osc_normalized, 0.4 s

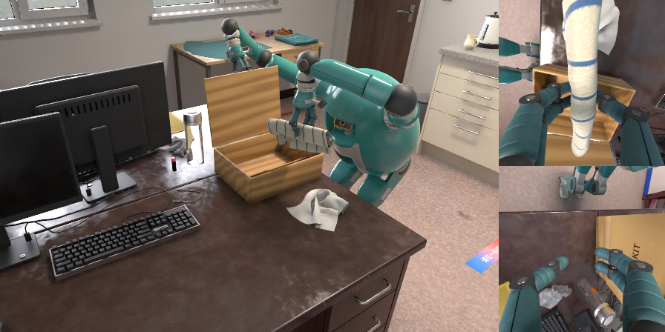R 392 -393 280, 0 44 -90, 0 90 44, 39, tips 0 -29 145, 12 28 146, -12 28 147. L 483 120 255, 1 -1 -100, 99 15 0, 23, tips 0 22 145, 12 -19 147, -12 -16 147. Base. Camera 1295 1003 810, -48 -71 -51, -83 56 1

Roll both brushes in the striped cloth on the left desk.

[0.000, 0.000, 0.000, 0.000, 0.000, 0.000, 0.38, 0.000, 0.000, 0.000, 0.000, 0.000, 0.000, 0.000, 0.000, 0.000, 0.021, -0.044, -0.003, 0.000, 0.001, -0.110, 0.87, 0.000, 0.000, 0.000, 0.000, 0.000, 0.000, 0.000, 0.000, 0.000, 0.000, 0.000, 0.000]
